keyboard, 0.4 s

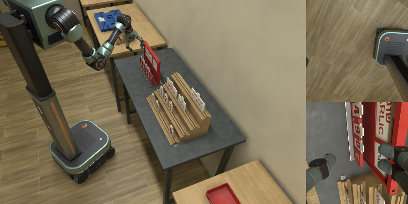R -118 898 1421, 28 95 12, 89 -31 34, 55, tips 0 -37 146, 12 36 146, -12 36 146. L -755 804 1834, 0 100 0, 76 0 -65, 126, tips 0 75 145, 12 -74 147, -12 -74 147. Base. Camera 1983, 0 71 70, 100 0 0

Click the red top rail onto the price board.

esc
